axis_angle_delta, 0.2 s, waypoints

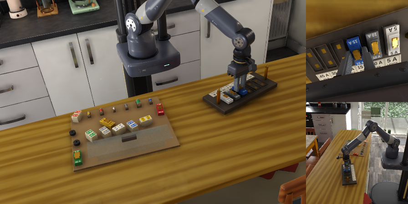R 533 293 51, 1 0 -100, 27 -96 1, 25. Base. Camera 1523 -341 823, -79 20 -58, 30 95 -9

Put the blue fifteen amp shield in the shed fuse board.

position: 0.0 0.0 -0.6; gripper: 0.0
base: 0.0 0.0 0.0
